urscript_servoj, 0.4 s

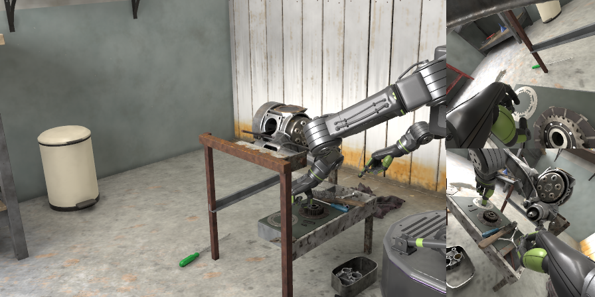R joints 24 42 -66 112 8 -45 55, 398 -70 333, 9 20 -98, 90 41 17, 0, tips 33 78 95, 28 106 124, 5 40 64, -10 37 59, -22 37 55. L joints 58 30 -102 79 26 -77 123, 508 231 276, 3 4 -100, -66 -75 -5, 17, tips 17 -24 106, 17 -70 107, 6 -43 75, -10 -41 66, -22 -39 60. Torso joints 18. Camera -632 1402 1060, 75 -57 -32, -62 -78 -5
servoj([0.4207, 0.7261, -1.1588, 1.9547, 0.1313, -0.7839, 0.9584]) # right
rq_move(255) # right
set_thumb([0.033, 0.078, 0.095]) # right
set_index([0.028, 0.106, 0.124]) # right
set_middle([0.005, 0.040, 0.064]) # right
set_ring([-0.010, 0.037, 0.059]) # right
set_little([-0.022, 0.037, 0.055]) # right
servoj([1.0194, 0.5183, -1.7862, 1.3847, 0.4528, -1.3521, 2.1484]) # left
rq_move(210) # left
set_thumb([0.017, -0.024, 0.106]) # left
set_index([0.017, -0.070, 0.107]) # left
set_middle([0.006, -0.043, 0.075]) # left
set_ring([-0.010, -0.041, 0.066]) # left
set_little([-0.022, -0.039, 0.060]) # left
set_torso([0.018])

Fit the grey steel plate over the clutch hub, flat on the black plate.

servoj([0.4215, 0.7265, -1.1586, 1.9559, 0.1321, -0.7853, 0.9585]) # right
set_index([0.029, 0.110, 0.122]) # right
set_ring([-0.010, 0.038, 0.059]) # right
set_little([-0.021, 0.037, 0.055]) # right
servoj([1.0195, 0.5235, -1.8128, 1.3529, 0.4529, -1.2997, 2.1468]) # left
rq_move(209) # left
set_index([0.017, -0.070, 0.108]) # left
set_ring([-0.010, -0.041, 0.067]) # left
